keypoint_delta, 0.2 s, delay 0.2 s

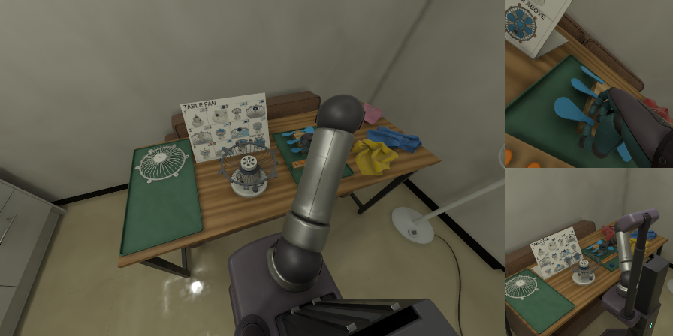R 288 679 664, -2 100 7, -26 -7 96, 10, tips 17 29 107, 18 65 108, 6 43 74, -10 40 66, -22 39 60. Base. Camera 706, 0 79 61, 100 0 0

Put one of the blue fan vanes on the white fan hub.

R500503500499500506502501494t500504500i500495500m500500500r500500500l500500500 B500500500
